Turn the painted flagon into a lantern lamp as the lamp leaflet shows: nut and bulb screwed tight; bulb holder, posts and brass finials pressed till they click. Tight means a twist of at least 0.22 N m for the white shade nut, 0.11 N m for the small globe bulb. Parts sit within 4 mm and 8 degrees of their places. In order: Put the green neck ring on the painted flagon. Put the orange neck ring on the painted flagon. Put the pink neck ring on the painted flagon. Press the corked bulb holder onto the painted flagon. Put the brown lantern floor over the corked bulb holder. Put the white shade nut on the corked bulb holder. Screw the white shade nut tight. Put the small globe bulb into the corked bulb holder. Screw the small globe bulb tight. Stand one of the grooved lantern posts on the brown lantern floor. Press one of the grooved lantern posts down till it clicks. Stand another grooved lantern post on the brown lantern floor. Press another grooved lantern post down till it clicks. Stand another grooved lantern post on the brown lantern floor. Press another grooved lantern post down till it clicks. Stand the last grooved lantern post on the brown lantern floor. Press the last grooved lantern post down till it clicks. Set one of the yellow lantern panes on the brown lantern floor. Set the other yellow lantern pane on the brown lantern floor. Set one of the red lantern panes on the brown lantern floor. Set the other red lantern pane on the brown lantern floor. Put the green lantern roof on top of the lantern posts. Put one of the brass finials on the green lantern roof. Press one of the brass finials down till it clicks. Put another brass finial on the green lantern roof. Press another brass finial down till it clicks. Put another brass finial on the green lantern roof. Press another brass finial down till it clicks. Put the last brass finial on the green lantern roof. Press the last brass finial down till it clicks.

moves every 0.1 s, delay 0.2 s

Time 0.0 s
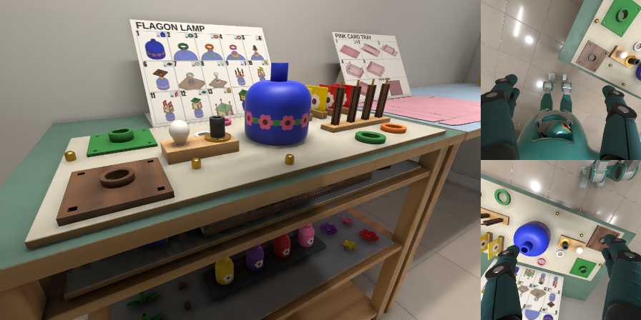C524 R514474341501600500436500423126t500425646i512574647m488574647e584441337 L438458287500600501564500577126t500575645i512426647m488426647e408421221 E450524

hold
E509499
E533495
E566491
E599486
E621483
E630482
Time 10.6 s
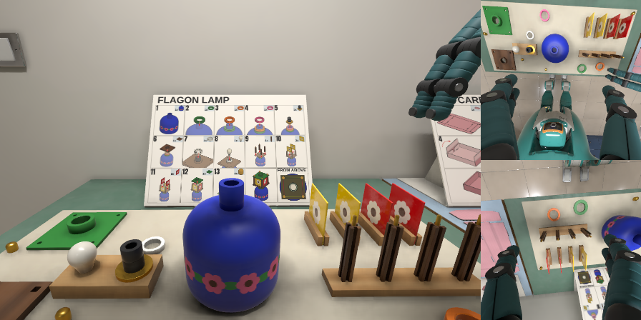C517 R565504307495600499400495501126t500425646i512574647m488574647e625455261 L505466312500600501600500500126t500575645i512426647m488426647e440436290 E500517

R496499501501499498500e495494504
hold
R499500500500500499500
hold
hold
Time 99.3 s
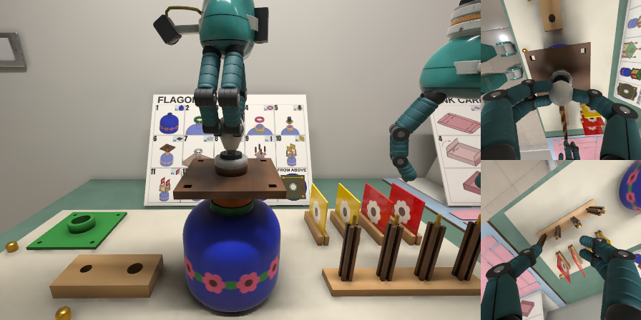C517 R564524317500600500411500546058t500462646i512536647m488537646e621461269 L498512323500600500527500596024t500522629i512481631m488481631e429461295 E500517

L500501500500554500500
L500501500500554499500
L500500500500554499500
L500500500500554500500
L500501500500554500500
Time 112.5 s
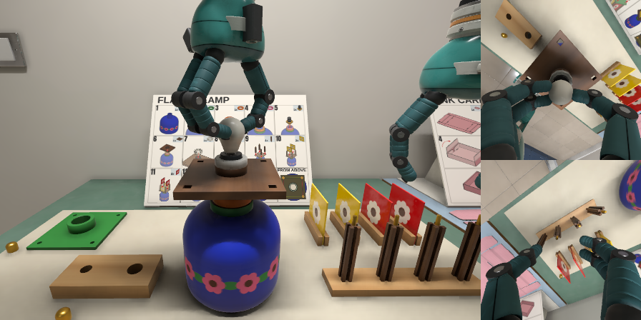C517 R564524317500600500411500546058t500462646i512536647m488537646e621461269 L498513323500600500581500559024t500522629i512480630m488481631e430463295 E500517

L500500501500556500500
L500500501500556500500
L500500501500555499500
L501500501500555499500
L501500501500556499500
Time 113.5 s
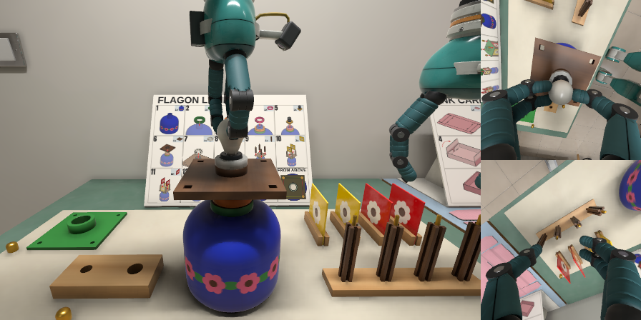C517 R564524317500600500411500546058t500462646i512536647m488537646e621461269 L498513323500600500512500401024t500522629i512480630m488481631e430465295 E500517

L501500500500556500500
L501500500500556500500
L501500500500552500500
L501500499500533500500
L501500499500512500500
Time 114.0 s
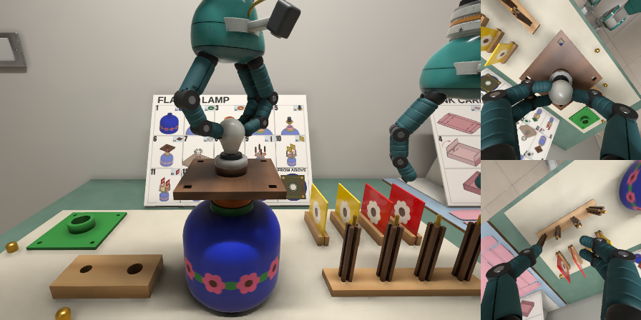C517 R564524317500600500411500546058t500462646i512536647m488537646e621461269 L498513323500600500421500439024t500522629i512480630m488481631e430465295 E500517

hold
hold
L501500499500498500500t500495498i500506498m500505498
L501499499500493500500t500500499i500501500m500501500
L501499499500475500500t500502500i500498500m500498500
L501499499500455500500t500503500i500497500m500497500
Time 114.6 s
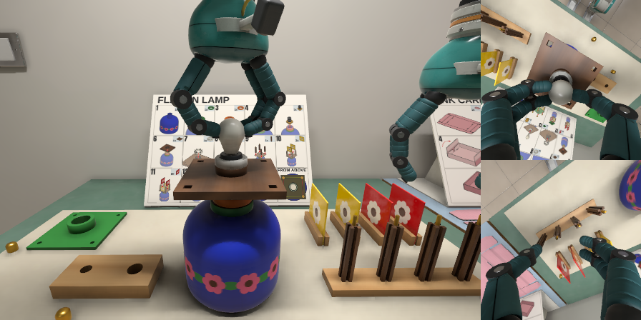C517 R564524317500600500411500546058t500462646i512536647m488537646e621461269 L498513323500600500411500455024t500522629i512480630m488481631e430466295 E500517

L501500499500446500500t500504500i500495500m500496500
L500500500500445500500t500504500i500495500m500495500
L499500500500445500500t500502500e499495499
L499500500500445500500
L500500500500445500500
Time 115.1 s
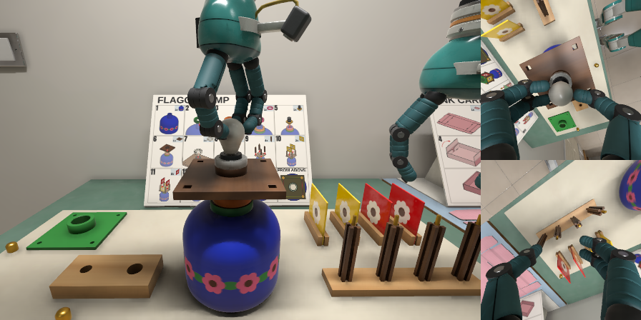C517 R564524317500600500411500546058t500462646i512536647m488537646e621461269 L498513323500600500466500406033t500527629i512476631m488477631e430465295 E500517

L500502500499445500500
L500500500500445500500
L500500500500445501500
L500500500500445501500
L500500500500445500500
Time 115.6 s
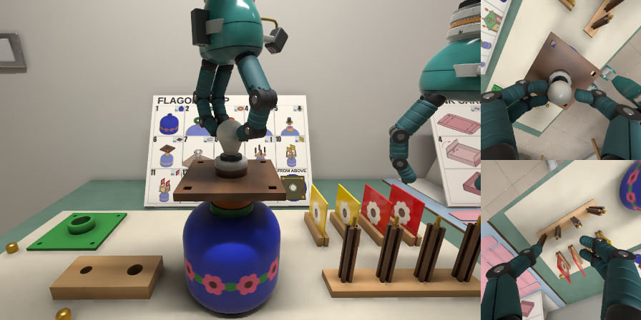C517 R564524317500600500411500546058t500462646i512536647m488537646e621461269 L498513322501600500563500422036t500527629i512474631m488475631e429464295 E500517

L500499500500445500500
L500500500500445500500
L500500500500445500500
L500500500500445500500
L500500500500445501500
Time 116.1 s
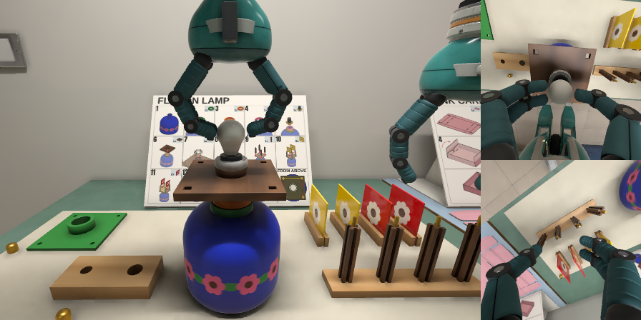C517 R564524317500600500411500546058t500462646i512536647m488537646e621461269 L498513323500600500599500514036t500527629i512474631m488474631e429463295 E500517

L500500500500445501500
L500500500500445500500
L500500500500445500500
L500500500500444500500
L500500500500445500500
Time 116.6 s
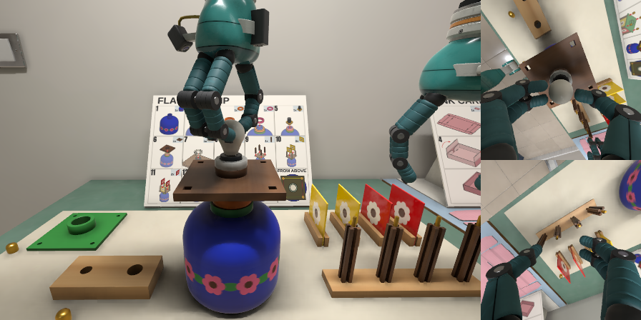C517 R564524317500600500411500546058t500462646i512536647m488537646e621461269 L498513323500600501539500592036t500527629i512474631m488474631e429462295 E500517

L500500500500445500500e500494500
L500500500500449500500
L500500500500468500500
L500499500499488500500
hold
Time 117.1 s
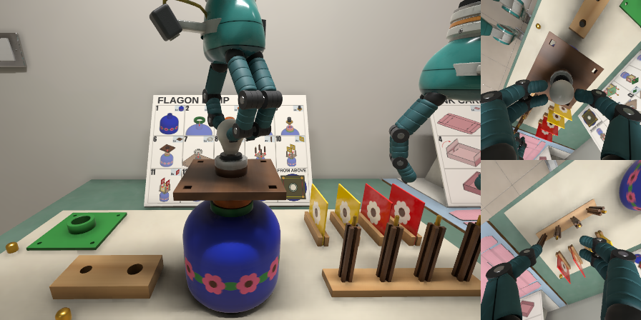C517 R564524317500600500411500546058t500462646i512536647m488537646e621461269 L498513323500600500443499582036t500527629i512474631m488474631e429460295 E500517

L500500500500500500500
Lt500494501i500504500m500505500
L499501500500501500500i500505500
L499501500500502500500t500494500i500505500m500505500
L499501500500502500500t500501500i500505500m500506500
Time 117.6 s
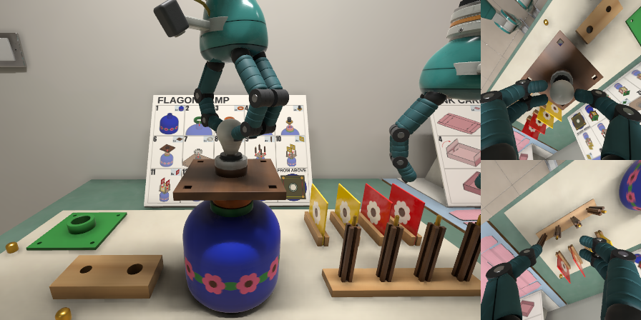C517 R564524317500600500411500546058t500462646i512536647m488537646e621461269 L498513323500600500435500576034t500526629i512475631m488475631e430460295 E500517

L500501499500502500500i500505500m500506500
Li500501500m500501500
L500501500500505500500t500496498i500502499m500503498
L499501501500524500500t500490495i500505497m500506496
L499501500500543500500t500486493i500509495m500509495
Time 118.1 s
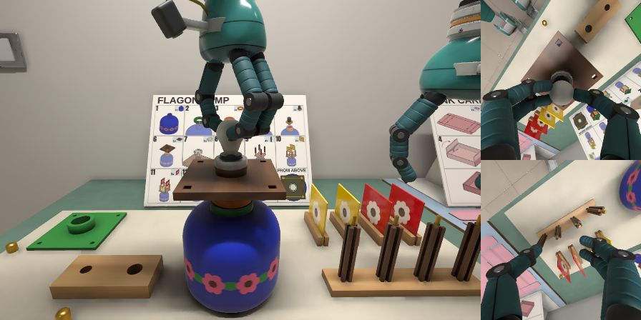C517 R564524317500600500411500546058t500462646i512536647m488537646e621461269 L498513322500600500437500578027t500525630i512481631m488481631e429460295 E500517

L500500500500552500500t500488494
L500500500500555500500t500487494i500511495m500511495
L500500500500555499500
L500500500500555499500
L500500500500554500500
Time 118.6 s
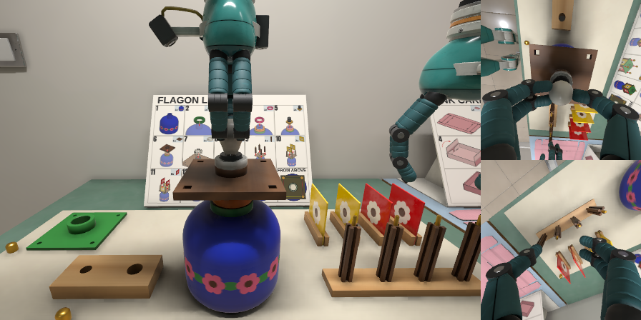C517 R564524317500600500411500546058t500462646i512536647m488537646e621461269 L498513323500600500506500600025t500523629i512481630m488481631e429461295 E500517

L500500500500555500500
L500500500500555500500
L500500500500554499500
L500500500500555499500
L500500500500552500500
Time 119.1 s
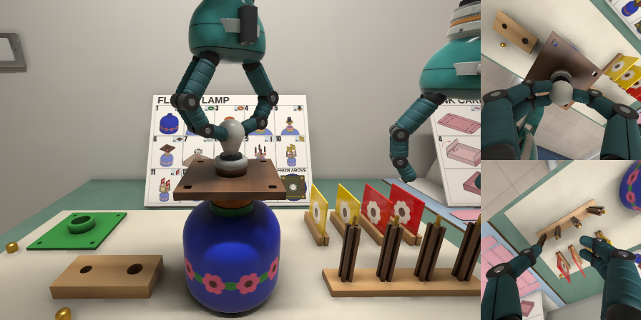C517 R564524317500600500411500546058t500462646i512536647m488537646e621461269 L498513323500600500588500547024t500523629i512481630m488481631e429463295 E500517

L500500500500538500500
L500500500500523500500
L500500500500515499500
L500500500500514499500
L500500500500514500500
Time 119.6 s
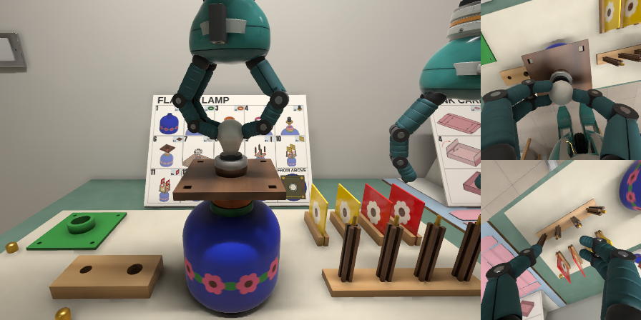C517 R564524317500600500411500546058t500462646i512536647m488537646e621461269 L498513323500600500596500471024t500523629i512481630m488481631e429464295 E500517

L500500500500514500500
L500500500500514500500
L500500500500514500500
L500500500500514500500
L500500500500514500500
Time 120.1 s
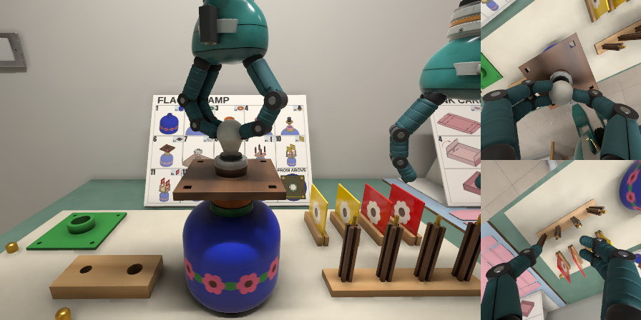C517 R564524317500600500411500546058t500462646i512536647m488537646e621461269 L498513323500600500585500447024t500523629i512481630m488481631e429464295 E500517

L500500500500514500500
L500500500500514500500
L500500500500514499500
L500500499500514499500
L500500499500514500500
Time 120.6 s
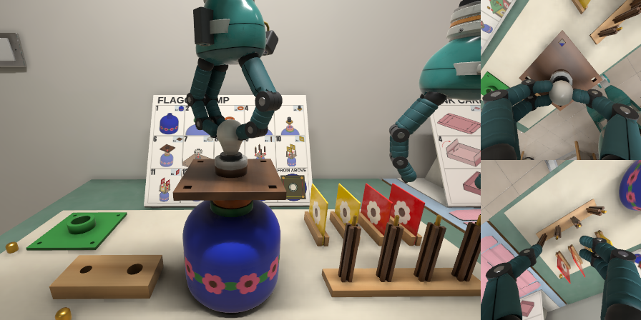C517 R564524317500600500411500546058t500462646i512536647m488537646e621461269 L498513323500600500568500427024t500523629i512481630m488481631e429464295 E500517

L500500500500514500500
L500500500500514500500
L500500500500514500500
L500500500500514500500
L500500500500514500500
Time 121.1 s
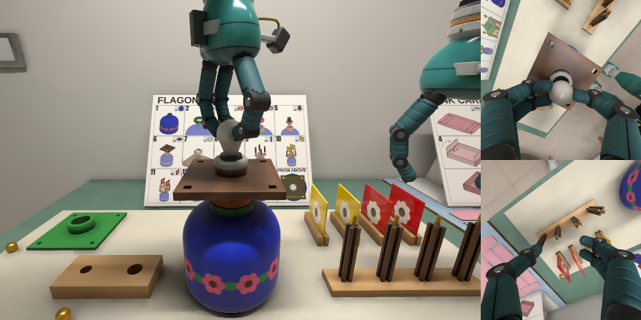C517 R564524317500600500411500546058t500462646i512536647m488537646e621461269 L498513323500600500546500411024t500523629i512481630m488481631e429464295 E500517

L500500500500514500500
L500500500500514500500
L500500500500514500500
L500500500500514500500
L500500500500511500500
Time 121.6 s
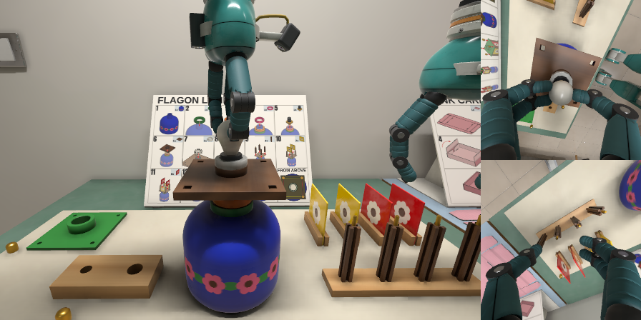C517 R564524317500600500411500546058t500462646i512536647m488537646e621461269 L498513323500600500522500402024t500523629i512481630m488481631e429465295 E500517

L500500500500498500500
hold
hold
hold
hold
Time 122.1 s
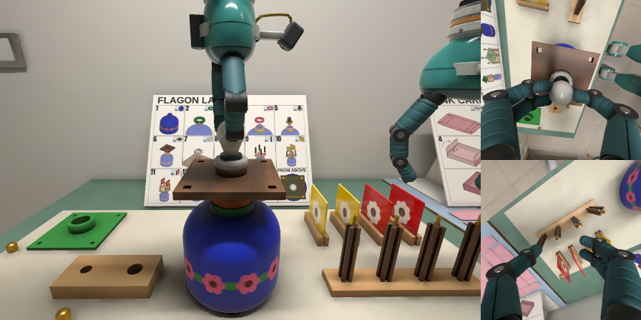C517 R564524317500600500411500546058t500462646i512536647m488537646e621461269 L498513323500600500513500401024t500523629i512481630m488481631e429465295 E500517

R490499500500500501500t500503500i500497500m500497500 L500499500t500490496i500509496m500510496
R477499501500500502500t500512500i500488500m500488500 Lt500496499i500504499m500504499
R461508502500499503500t500512500 Lt500501500i500499500m500499500
R452517503500500504500t500512500i500488500m500488500 Lt500502500i500498500m500498500
R457520502500500504500t500503500i500498500m500498500 Lt500504499i500496499m500496499
R469515501500500504500t500506498i500495499m500495499 L500498500t500504500i500495500m500496500
